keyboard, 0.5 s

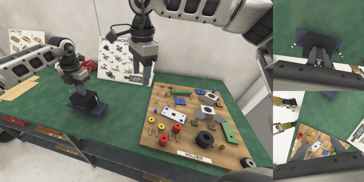R 15 202 323, 0 100 0, -38 0 92, 72. L -259 327 377, -1 100 0, 95 0 -32, 16. Base. Head -20 40. Camera 1256, 0 65 76, 100 0 0

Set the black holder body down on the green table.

R> d94 f75 w44 e49 L> d72 r1 s24 e27 x16
